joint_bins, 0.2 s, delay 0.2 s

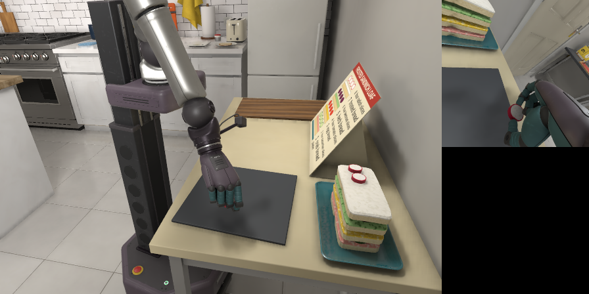R joints 61 50 23 114 27 -22 -42, 438 -298 61, 0 0 -100, 79 -61 0, 15, tips 17 25 107, 17 67 108, 6 43 72, -10 41 64, -22 39 58. Torso joints 768. Base. Camera 683 -800 522, -40 78 -47, 90 44 -4

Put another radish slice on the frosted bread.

112 125 122 109 126 157 117 37 128 128 128 128 128 128 128 128 128 128 128 128 128 128 128 129 128 128 128
